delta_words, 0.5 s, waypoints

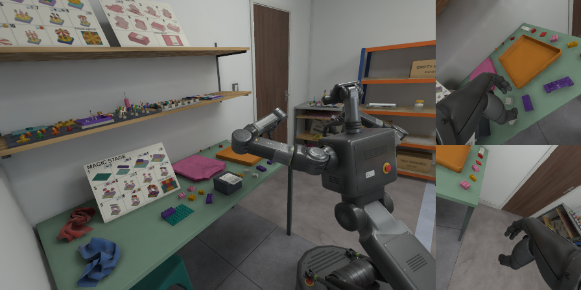R 724 515 1370, 0 100 0, -37 0 93, 44, tips 15 17 125, 24 76 125, 6 76 125, -10 40 66, -21 39 60. L 251 465 1220, 0 100 0, 67 0 -74, 43, tips 16 -20 124, 23 -77 125, 6 -78 124, -10 -40 65, -21 -39 59. Base. Camera 648, -3 34 94, 100 9 0

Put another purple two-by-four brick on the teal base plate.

R right 0 close 1t500500500i500500500m500500500r500500500l500500500 L left 159 down 33 near 123 tipnear 1 ccw 18 open 9t499507501i501497500m500498501r500500502l500500501 B500500500
